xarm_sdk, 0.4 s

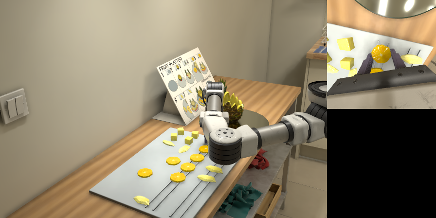R 649 -54 28, 4 -9 -100, -91 -42 0, 51. Base. Camera 128 1129 718, 50 -78 -39, -85 -52 -4
arm.set_servo_cartesian([648.7, -54.3, 28.0, -179.8, -5.6, -65.1])
arm.set_gripper_position(392)
base.move(0.0, 0.0, 0.0)

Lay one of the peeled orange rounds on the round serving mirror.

arm.set_servo_cartesian([648.8, -54.2, 60.4, -179.8, -5.6, -64.9])
arm.set_gripper_position(374)
base.move(-0.1, 0.1, 0.0)
